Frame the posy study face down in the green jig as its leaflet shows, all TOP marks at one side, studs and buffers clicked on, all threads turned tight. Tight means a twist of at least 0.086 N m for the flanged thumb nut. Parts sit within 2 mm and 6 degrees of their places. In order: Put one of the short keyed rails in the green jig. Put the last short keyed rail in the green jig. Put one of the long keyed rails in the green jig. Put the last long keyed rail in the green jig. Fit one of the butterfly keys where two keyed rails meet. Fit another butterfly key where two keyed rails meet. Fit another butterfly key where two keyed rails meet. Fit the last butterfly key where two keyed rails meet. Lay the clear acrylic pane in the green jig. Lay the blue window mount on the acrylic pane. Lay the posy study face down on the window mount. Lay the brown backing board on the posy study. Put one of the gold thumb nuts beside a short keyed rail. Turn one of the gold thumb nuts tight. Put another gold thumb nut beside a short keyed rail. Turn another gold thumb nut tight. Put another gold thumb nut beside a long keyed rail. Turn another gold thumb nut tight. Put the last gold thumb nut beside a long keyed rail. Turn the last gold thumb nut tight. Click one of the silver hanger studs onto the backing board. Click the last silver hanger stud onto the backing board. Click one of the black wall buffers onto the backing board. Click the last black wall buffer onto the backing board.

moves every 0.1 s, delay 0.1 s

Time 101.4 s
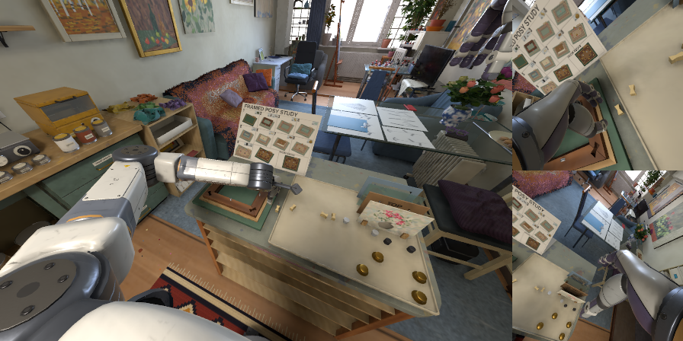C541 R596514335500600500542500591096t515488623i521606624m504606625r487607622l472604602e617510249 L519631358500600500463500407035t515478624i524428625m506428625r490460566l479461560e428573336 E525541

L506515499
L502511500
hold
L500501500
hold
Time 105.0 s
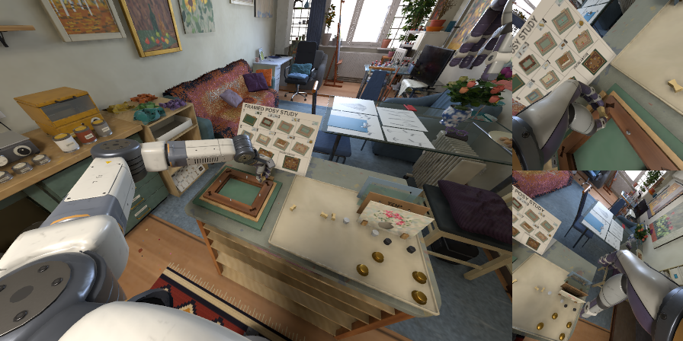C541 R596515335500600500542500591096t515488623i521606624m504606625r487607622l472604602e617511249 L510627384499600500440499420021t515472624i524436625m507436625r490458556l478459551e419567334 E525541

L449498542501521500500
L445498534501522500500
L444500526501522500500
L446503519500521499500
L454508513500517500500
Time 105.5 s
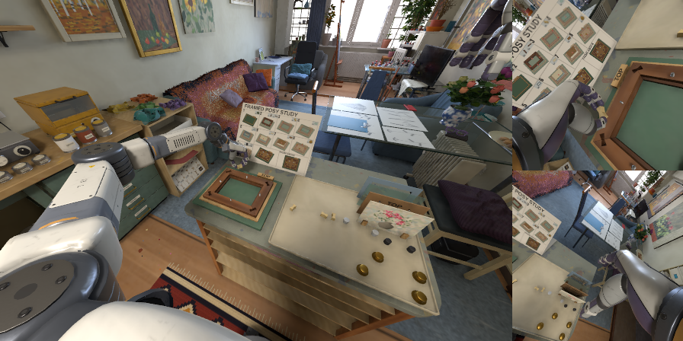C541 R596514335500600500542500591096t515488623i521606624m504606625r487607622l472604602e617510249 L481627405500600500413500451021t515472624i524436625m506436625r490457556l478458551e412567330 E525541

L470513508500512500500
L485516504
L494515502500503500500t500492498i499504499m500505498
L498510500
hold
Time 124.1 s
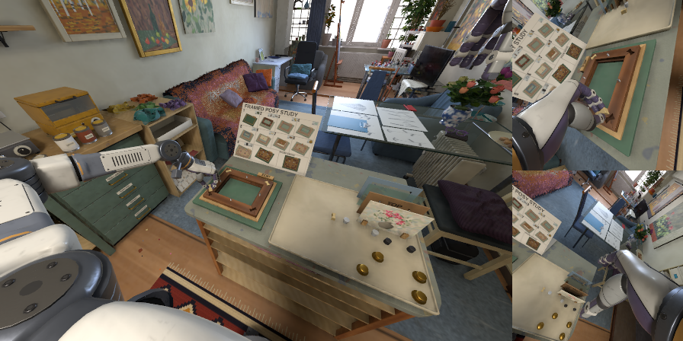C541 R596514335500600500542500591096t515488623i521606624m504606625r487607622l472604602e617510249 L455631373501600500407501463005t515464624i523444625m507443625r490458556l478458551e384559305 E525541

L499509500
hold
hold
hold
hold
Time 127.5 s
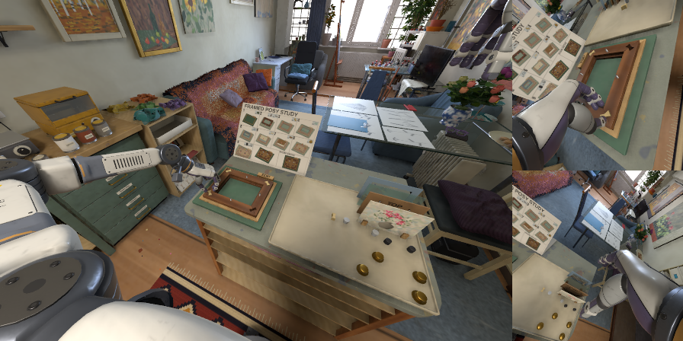C541 R596514335500600500542500591096t515488623i521606624m504606625r487607622l472604602e617510249 L455632373500600500407500462019t515470625i524436626m507436626r490460566l478461559e384560305 E525541

L553490490500510500500e518502524
L563497488500512500500e526505531
L567499487500512500500e532507534
L568502486500512500500e537509535
L568501486500512500500e540507534
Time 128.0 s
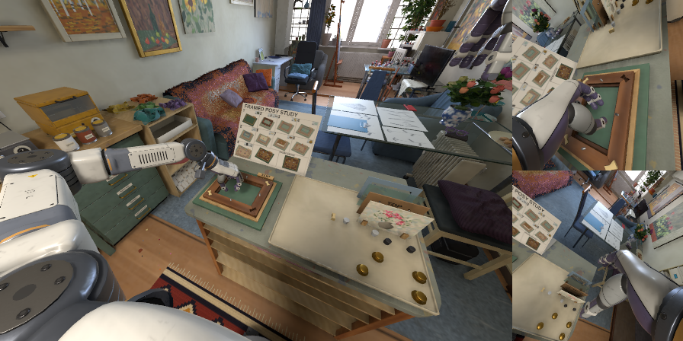C541 R596515335500600500542500591096t515488623i521606624m504606625r487607622l472604602e617511249 L481628368500600500402500479023t515472625i524434626m506434626r490460566l478461559e394562317 E525541

L567501486500512500500e545508533
L567500486500513500500e549506531
L567500486500513499500e552506528
L568500487500512499500
L568501487500512500500
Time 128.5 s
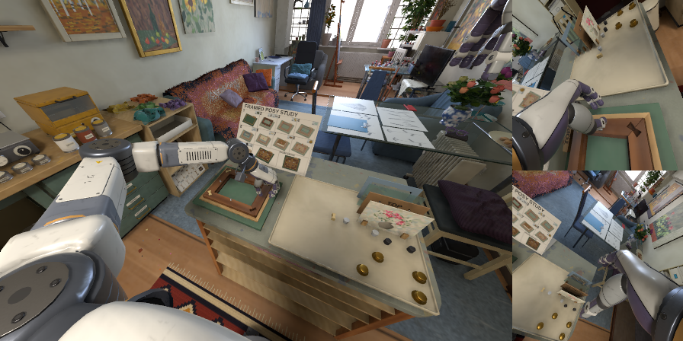C541 R596514335500600500542500591096t515488623i521606624m504606625r487607622l472604602e617510249 L516628360500600499400500501023t515472625i524434626m506434626r490460566l478461559e418565333 E525541

L568501486501513500500
L568501486501513500500e564507511
L567501486501512499500e567504507
L568500486500512499500e569504501
L566501486500512500500e569507494
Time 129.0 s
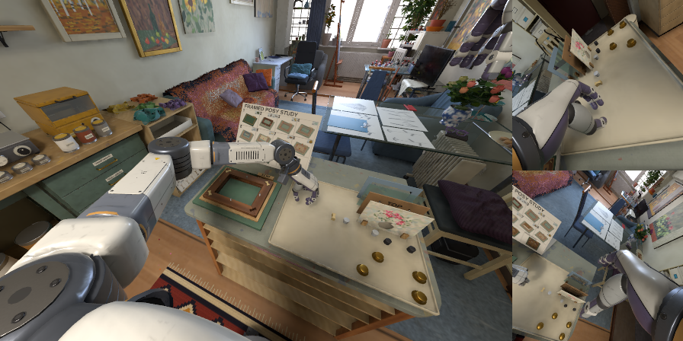C541 R596514335500600500542500591096t515488623i521606624m504606625r487607622l472604602e617510249 L551629353500600500403500523023t515472625i524434626m506434626r490460566l478461559e451569341 E525541

L559504488500511500500e565507489
L549508490501509499500
L532513494501506499500
L517516496
L506515499500501500500
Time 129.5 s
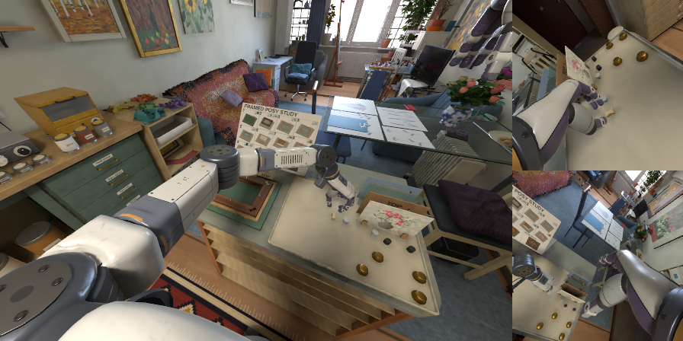C541 R596515335500600500542500591096t515488623i521606624m504606625r487607622l472604602e617510249 L578632348500600500408500540023t515472625i524434626m506434626r490460566l478461559e481573336 E525541

L502510500
L500506500
L500502500
hold
hold
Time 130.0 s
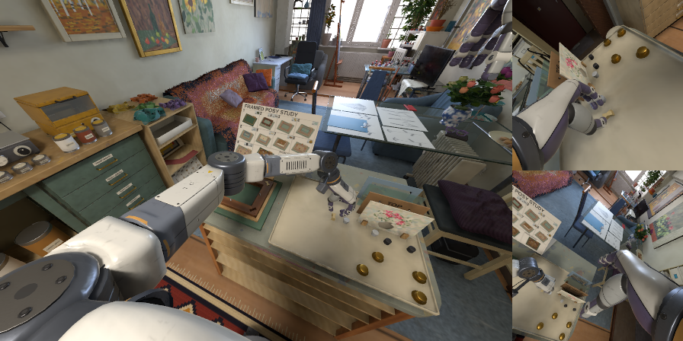C541 R596515335500600500542500591096t515488623i521606624m504606625r487607622l472604602e617510249 L580637347500600500409500541023t515472625i524434626m506434626r490460566l478461559e484576334 E525541

hold
L500504500
L501509499
L501514499500501500500
L501516499t500494500i500506500m500506500
L500514500
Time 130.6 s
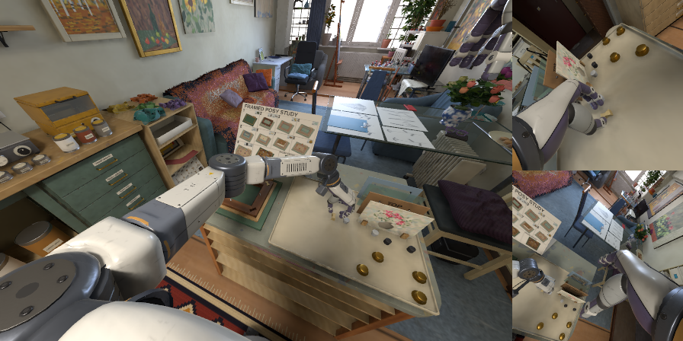C541 R596514335500600500542500591096t515488623i521606624m504606625r487607622l472604602e617510249 L581639347500600500409500541023t515472625i524434626m506434626r490460566l478461559e485578333 E525541

L500510500t500494500i500506500m500506500
Lt500495500i500506500m500506500
Lt500495500i500506500m500506500
Lt500499500i500506500m500506500
Lt501495498i500502499m500502498
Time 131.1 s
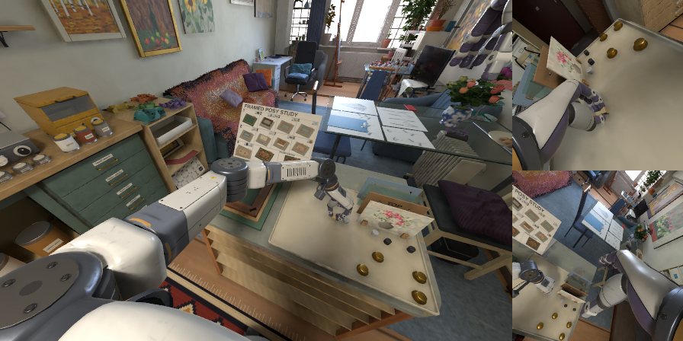C541 R596514335500600500542500591096t515488623i521606624m504606625r487607622l472604602e617510249 L581644347500600500409500542008t515466625i524443626m506443626r490460566l478461559e486580332 E525541

Lt501489496i499503498m500503497r500499498l501500499
Lt502483494i499504497m500505496r500500497l501500497
Li498506497r500500497
Lt501487496r500500497l501500497
Lm499507497r500500497
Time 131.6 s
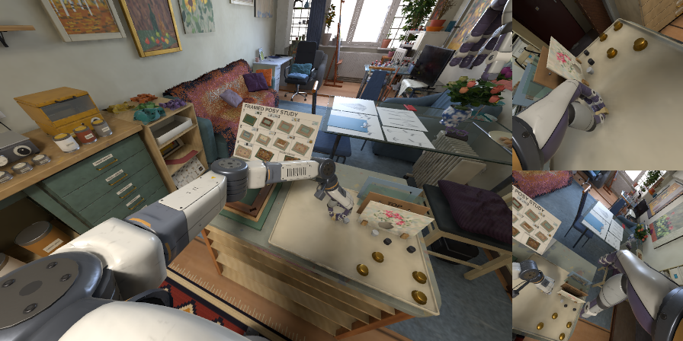C541 R596514335500600500542500591096t515488623i521606624m504606625r487607622l472604602e617510249 L581644347500600500409500542006t515464624i524444625m506443625r490460563l479461557e485580332 E525541

Li499506498r500500497l500500498
hold
L500497500r500499497l500500498
L500490500
L499479500r500499498l500499498e495486506
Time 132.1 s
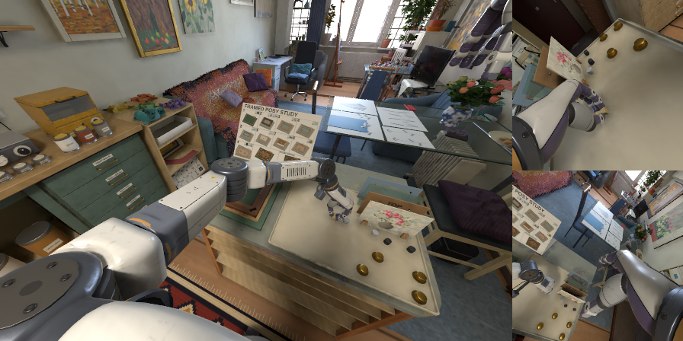C541 R596514335500600500542500591096t515488623i521606624m504606625r487607622l472604602e617510249 L581644347500600500409500542006t515464624i523444625m506443625r490460559l479461554e485580332 E525541

L496468500500501500500e491480509
L486466501500504500500
L472471501500508500500r499499499l500499499
L456481503500512500500
L442490504500516500500e452497511
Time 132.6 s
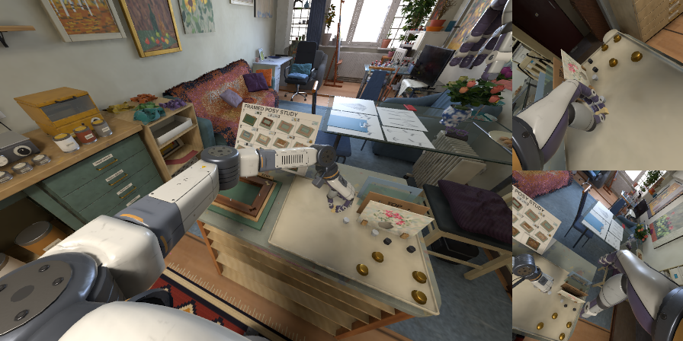C541 R596514335500600500542500591096t515488623i521606624m504606625r487607622l472604602e617510249 L575630347500600500412500547006t515464624i524444625m506443625r490459557l478459552e478573337 E525541

L433497504499518500500r500498499l500499499e447499508
L430499504499519500500e448500505
L430500503499520501500e451501501
L431499503499520501500e455500499
L431499503499520501500e455498496
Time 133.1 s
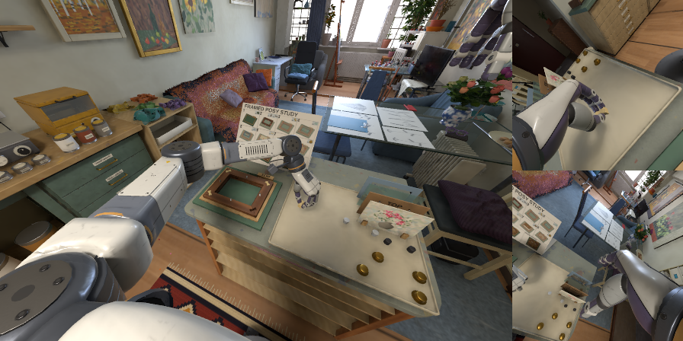C541 R596515335500600500542500591096t515488623i521606624m504606625r487607622l472604602e617510249 L542627349501600501430500571006t515464624i524444625m506443625r490457556l478458551e452572341 E525541

L430500504499520500500e456497494
L433501504499519500500e460495493
L440504503500517501500
L455509502500513501500
L472515501499508501500
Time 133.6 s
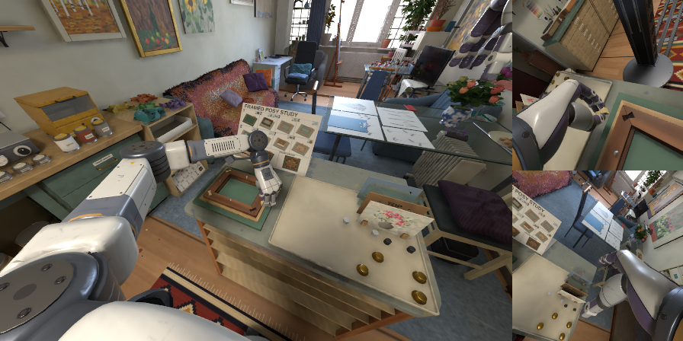C541 R596515335500600500542500591096t515488623i521606624m504606625r487607622l472604602e617511249 L509627351501600501457500590006t515464624i524444625m506443625r490457556l478458551e430570337 E525541

L486517501499504501500
L494514501
L498509500
L500504500
hold
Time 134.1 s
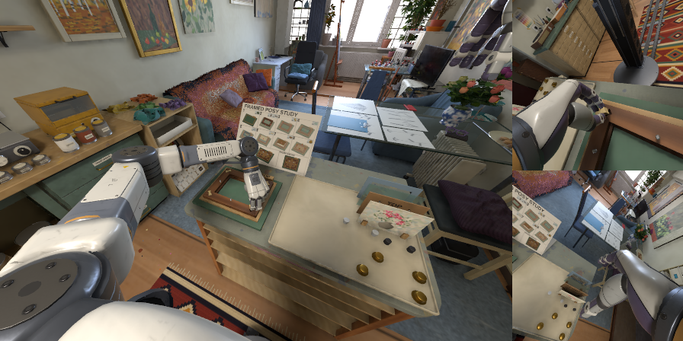C541 R596515335500600500542500591096t515488623i521606624m504606625r487607622l472604602e617510249 L500634351500600500464500593006t515464624i524444625m506443625r490457556l478458551e427573336 E525541

hold
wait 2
L500502500
L500505499
L500507499500501500500
L500508499
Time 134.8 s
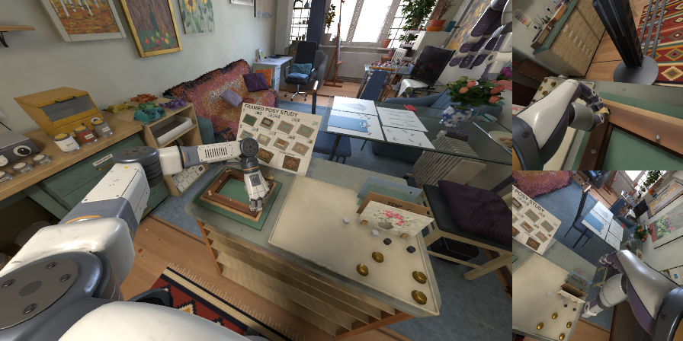C541 R596515335500600500542500591096t515488623i521606624m504606625r487607622l472604602e617510249 L500634351500600500464500593006t515464624i524444625m506443625r490457556l478458551e427573336 E525541

L500506500
L500504500
L500502500
hold
hold
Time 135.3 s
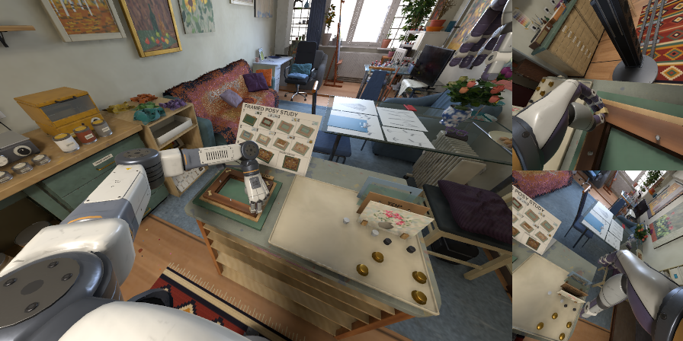C541 R596515335500600500542500591096t515488623i521606624m504606625r487607622l472604602e617510249 L500637351500600500465500594006t515464624i524444625m506443625r490457556l478458551e427575336 E525541

Lt501490497i499504499m500505498
Lt500497499i500501499m500502499
Lt500501500i500499500m500499500
Lt500503500i500497500m500497500
Lt500505500i500495500m500495500
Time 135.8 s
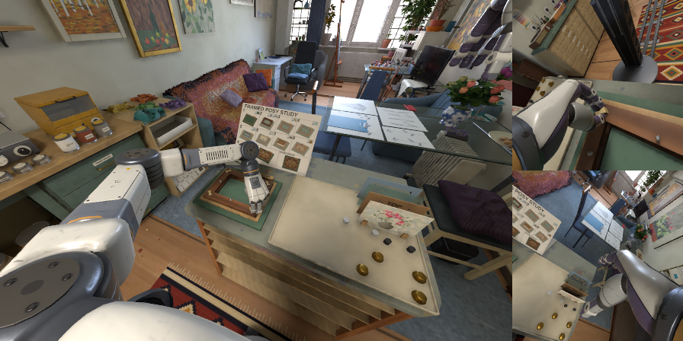C541 R596515335500600500542500591096t515488623i521606624m504606625r487607622l472604602e617510249 L500637351500600500465500594008t515465624i524442625m506442626r490457556l478458551e427575336 E525541

Lt500506500i500494500m500494500r500502504l501502503
Lt500506500i500496500m500496500r500501503l500501503
Lr500502507l501502506
Lt501503500r500501504l500501503
Lt501501500r500500504l501502503
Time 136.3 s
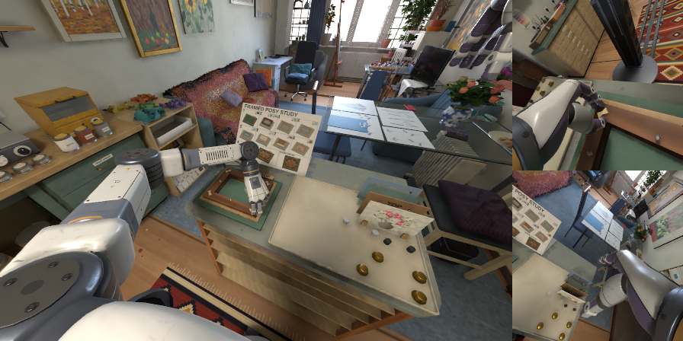C541 R596515335500600500542500591096t515488623i521606624m504606625r487607622l472604602e617510249 L500637351500600500465500594020t514472624i524436625m506436625r490458560l478460554e427575336 E525541

Lt500498500r500500502l501501503
Lt500499500m500501500r500501503l501500503
Lt500494499i500502499m500503499l500499501
Lt501489498i499505499m500505498r500500498l500499498
L500497500t501489497i499505499m500505498r500500497
L500493500t500503501i500498501m500497501r500500501l500500501
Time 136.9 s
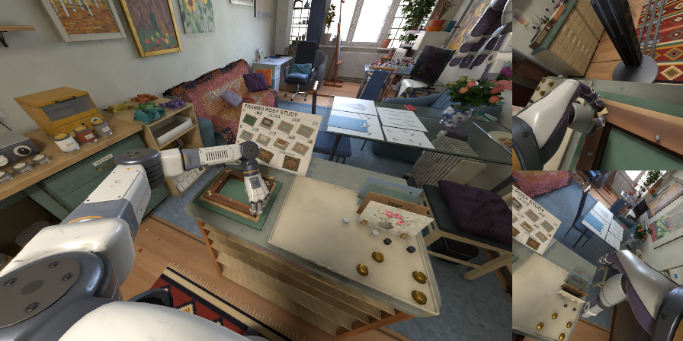C541 R596515335500600500542500591096t515488623i521606624m504606625r487607622l472604602e617510249 L500637351500600500465500594014t515467623i523438624m506439624r490460565l479460558e427575336 E525541

L500486500r500500502
L500481500i501496501r500500502
L500480500r500500501
L500483500
L500489500
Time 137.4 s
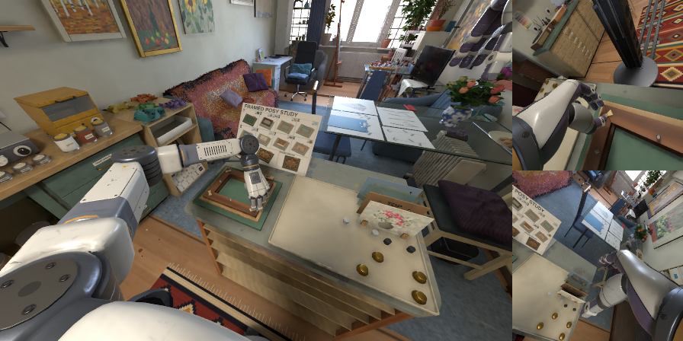C541 R596515335500600500542500591096t515488623i521606624m504606625r487607622l472604602e617510249 L500630351500600500465500594019t515470624i524436625m506436625r490460565l478461559e426572336 E525541

hold
L500499500
hold
hold
B500500497
B500500489
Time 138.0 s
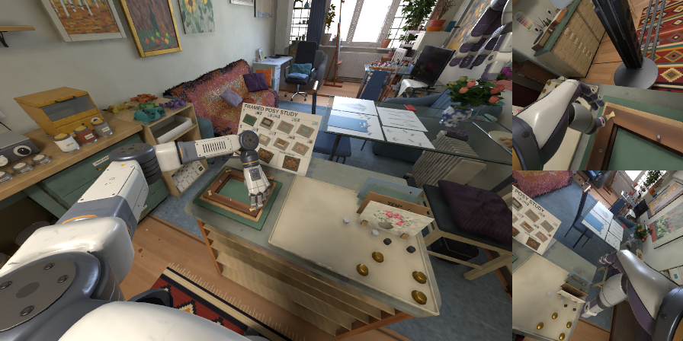C541 R596515335500600500542500591096t515488623i521606624m504606625r487607622l472604602e617510249 L500627351500600500465500594019t515470624i524436625m506436625r490460566l478461559e426571336 E525541

B500501477
B500501464
B500499453
B500499444
B500501437
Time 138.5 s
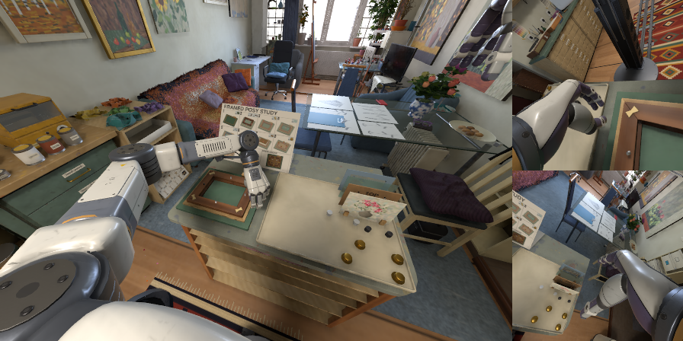C541 R596515335500600500542500591096t515488623i521606624m504606625r487607622l472604602e617510252 L501627351500600500465500594019t515470624i524436625m506436625r490460566l478461559e424571334 E525541

B500501430
B500500426
B500499423
B500500425
B500501427
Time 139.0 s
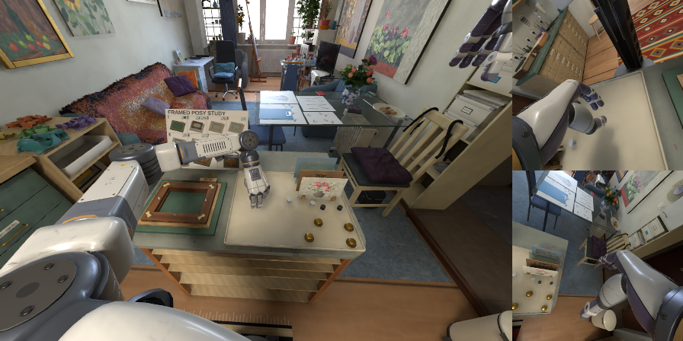C541 R596515335500600500542500591096t515488623i521606624m504606625r487607622l472604602e616510253 L500627351500600500465500594019t515470624i524436625m506436625r490460566l478461559e423571334 E525541

B500500431
B500499438
B500500446
B500500456
B500500466
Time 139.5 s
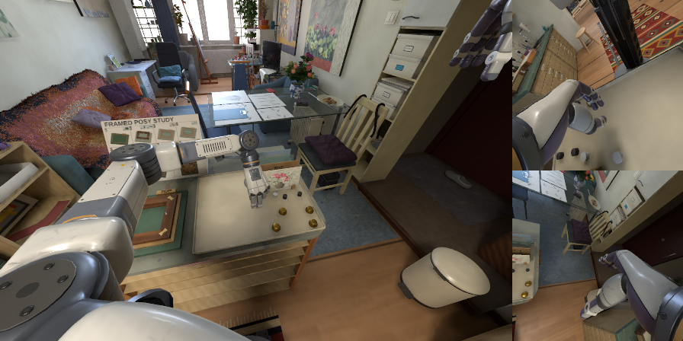C541 R596515335500600500542500591096t515488623i521606624m504606625r487607622l472604602e616511251 L500627351500600500465500594019t515470624i524436625m506436625r490460566l478461559e424571335 E525541

B500500479
B500500491
hold
hold
hold
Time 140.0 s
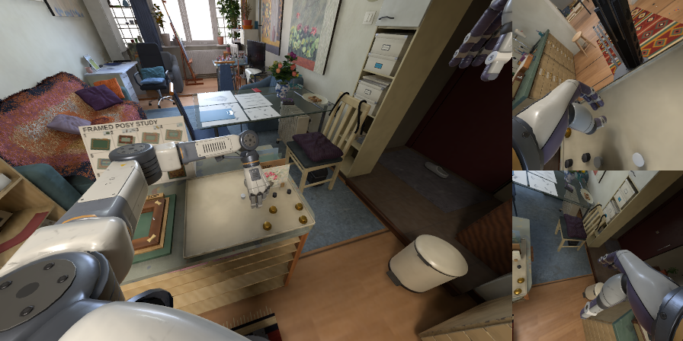C541 R596515335500600500542500591096t515488623i521606624m504606625r487607622l472604602e617511249 L500627351500600500465500594019t515470624i524436625m506436625r490460566l478461559e426571336 E525541

hold
hold
hold
hold
L501493504500494500500t500499500i500501500
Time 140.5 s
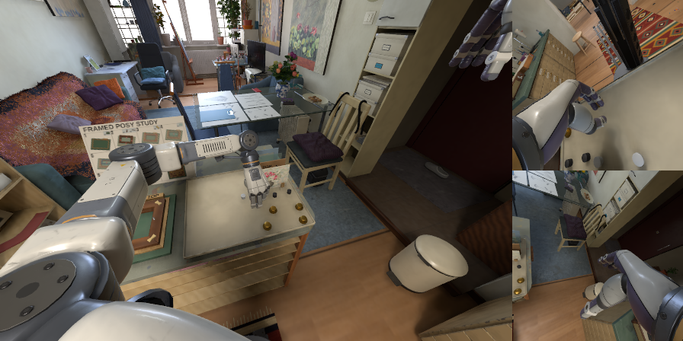C541 R596515335500600500542500591096t515488623i521606624m504606625r487607622l472604602e617510249 L500627351500600500465500594019t515470624i524436625m506436625r490460566l478461559e426571336 E525541

L503484509500487500500m500501500
L506469517500475500500
L507458523500465500500
L508453528500458500500e483478496
L509453531500455500500
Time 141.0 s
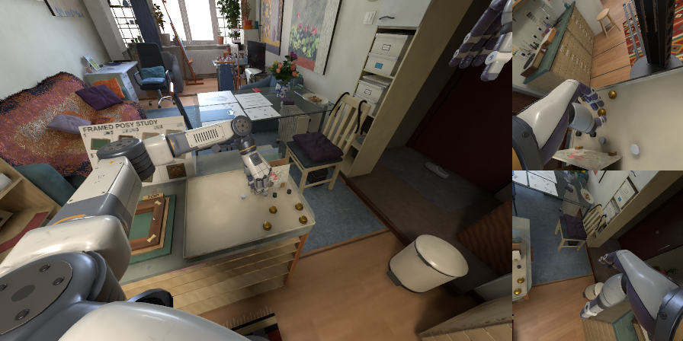C541 R596515335500600500542500591096t515488623i521606624m504606625r487607622l472604602e617510249 L503614359500600500431500572017t515469624i524437625m506437625r490460566l478461559e422567335 E525541

L510461531500454500500
L510470532500453499500
L510480531501453499500
L509484532501452500500e496485499
L510487531500453500500e500483500
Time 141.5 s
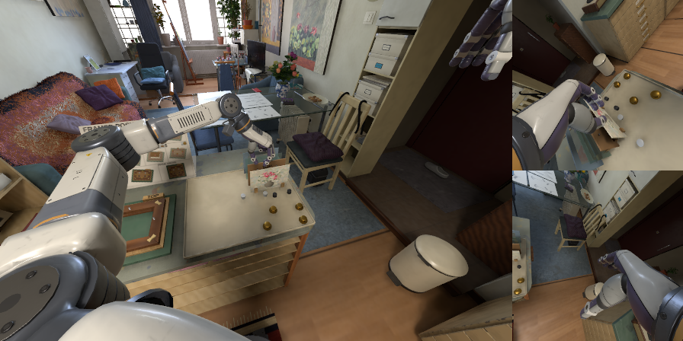C541 R596514335500600500542500591096t515488623i521606624m504606625r487607622l472604602e617510249 L508597375500600500400500498017t515469624i524437625m506437625r490460566l478461559e416559333 E525541

L510487532501453500500
L511488532501453500500
L511489531501453500500
L510495532501453500500
L510503532501453501500
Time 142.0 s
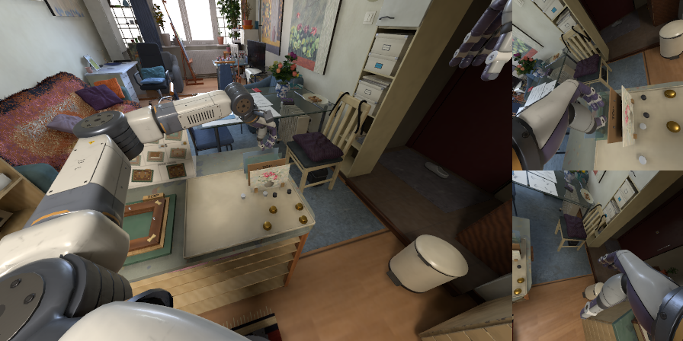C541 R596514335500600500542500591096t515488623i521606624m504606625r487607622l472604602e617510249 L512591390501600499428500431017t515469624i524437625m506437625r490460566l478461559e421551336 E525541

L510514532500452501500e544494513
L511523531500453501500e550498512
L510529529501457501500
L508531524501464502500
L505530517501474502500
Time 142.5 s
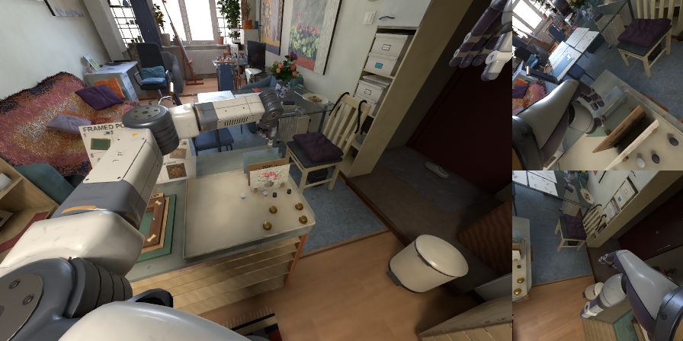C541 R596514335500600500542500591096t515488623i521606624m504606625r487607622l472604602e617510249 L518599407501600500507500400017t515469624i524437625m506437625r490460566l478461559e442549341 E525541

L502527509500485501500
L500520503
L500513501
L500506500
hold
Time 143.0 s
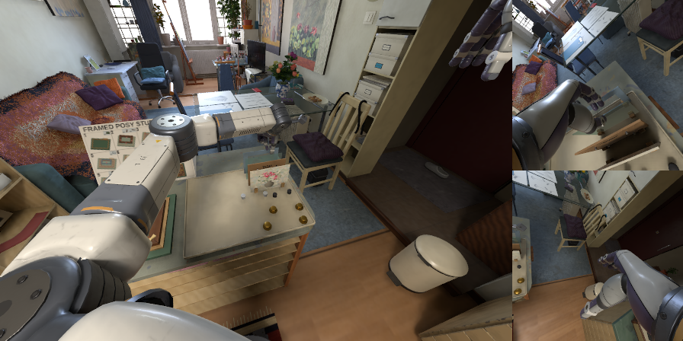C541 R596514335500600500542500591096t515488623i521606624m504606625r487607622l472604602e617510249 L519609410501600500525500403017t515469624i524437625m506437625r490460566l478461559e454555342 E525541

hold
hold
hold
L500505500500499500500
L500509500
L500514501
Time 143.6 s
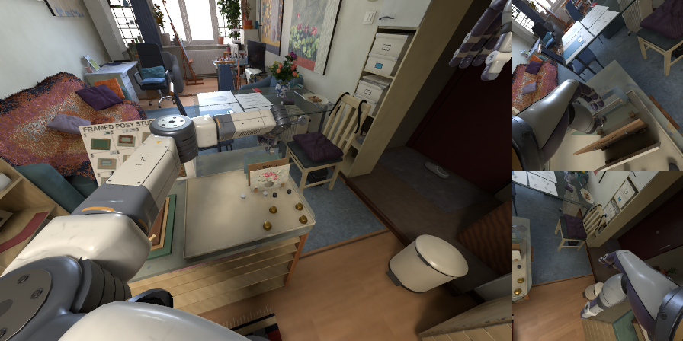C541 R596514335500600500542500591096t515488623i521606624m504606625r487607622l472604602e617510249 L519611410500600500526500403017t515469624i524437625m506437625r490460566l478461559e454556342 E525541

L500516501501499500500t500495500i500505500m500505500
L500515500
L500510500t500495500i500506500m500505500e501502500
L500504500t500495500i500506500m500505500e501497500
Lt500496500i500506500m500505500e502497501
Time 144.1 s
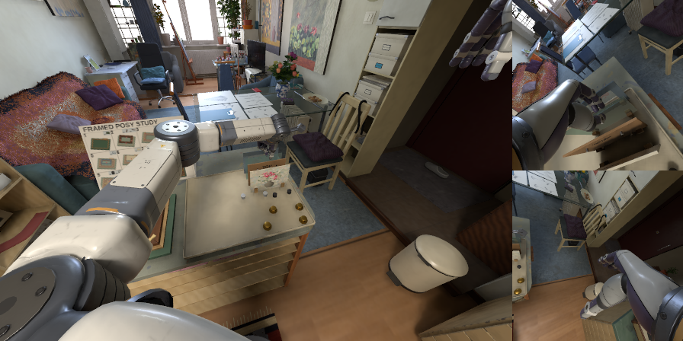C541 R596514335500600500542500591096t515488623i521606624m504606625r487607622l472604602e617510249 L519618410500600501527500404006t515464624i524443626m506442625r490460566l478461559e454559342 E525541

Lt500496500i500506500m500505500
Lt500495500m500505500
Lt500493497i499504498m500503498
Lt502479491i497510495m499508495r500500498l501500498
Lt504467483i495516492m499514491r500500497
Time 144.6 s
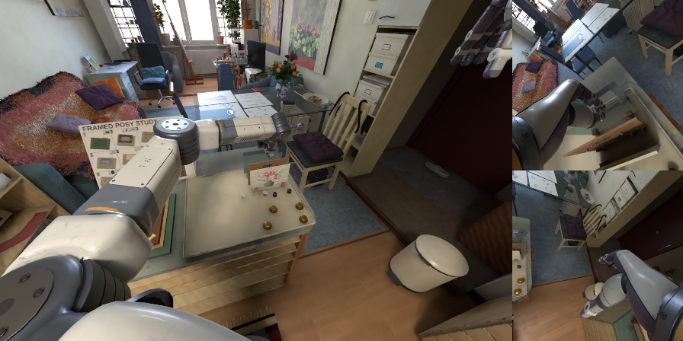C541 R596514335500600500542500591096t515488623i521606624m504606625r487607622l472604602e617510249 L519617410500600500527500404000t515461625i524448626m506448625r490460566l478461559e455557342 E525541

Lt505466481i495517491m499515490l501500497
Li494518492m500516491r500500497
Lt505467482i494518491m500515491r500500497l500500498
Lr500500497l500500498
L500497500r500500497l500499498
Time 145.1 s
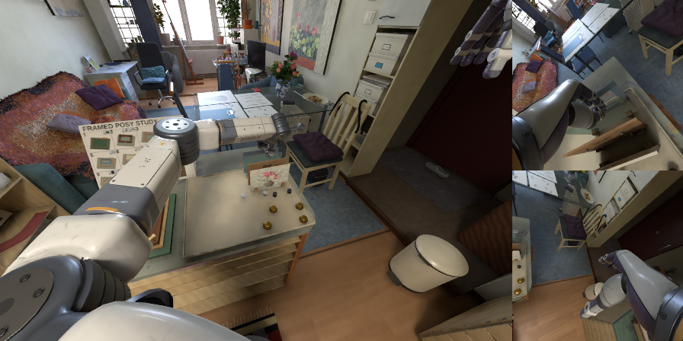C541 R596514335500600500542500591096t515488623i521606624m504606625r487607622l472604602e617510249 L519617410500600501527500404000t515459624i525448626m506448625r490460561l479460555e455557342 E525541

L500493500
L499486500r500499497l500499498
L498477499
L490473497
L477475493r499499499l500499498
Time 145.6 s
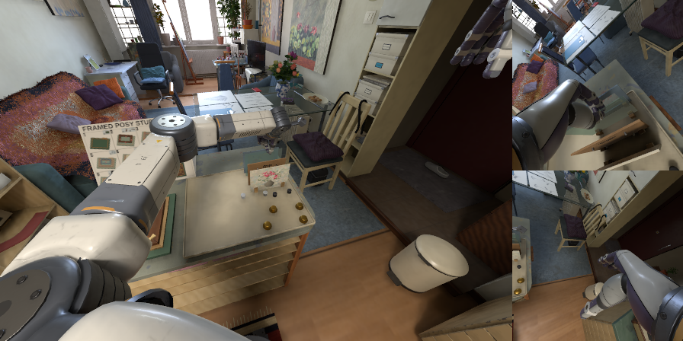C541 R596514335500600500542500591096t515488623i521606624m504606625r487607622l472604602e617510249 L518611410500600501527501404000t515459624i523448625m507448625r490459557l478459552e454555342 E525541

L461481489
L447488486499500500500
L438494484r500498499e438494486
L434496482
L434497478497500500500
